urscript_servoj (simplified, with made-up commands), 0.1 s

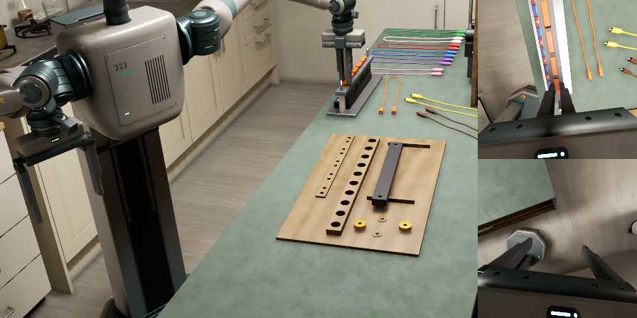R joints 125 70 -107 121 108 -98 51, 455 -396 267, 0 0 -100, 0 -100 0, 128. L joints 82 125 -91 115 -89 81 -74, 175 700 106, 1 1 -100, 89 45 1, 13. Torso joints 704. Base. Camera 1667 -800 960, -73 50 -47, 61 78 -11
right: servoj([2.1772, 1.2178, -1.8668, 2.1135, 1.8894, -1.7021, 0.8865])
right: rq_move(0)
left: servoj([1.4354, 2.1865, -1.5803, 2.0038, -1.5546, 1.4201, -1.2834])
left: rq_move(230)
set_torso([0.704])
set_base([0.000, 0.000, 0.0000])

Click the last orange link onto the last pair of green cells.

right: servoj([2.1803, 1.2089, -1.8646, 2.1117, 1.8951, -1.7048, 0.8933])
left: servoj([1.4388, 2.1781, -1.6259, 1.9960, -1.5670, 1.3865, -1.2857])
left: rq_move(255)
set_torso([0.702])
set_base([0.000, 0.000, -0.0007])
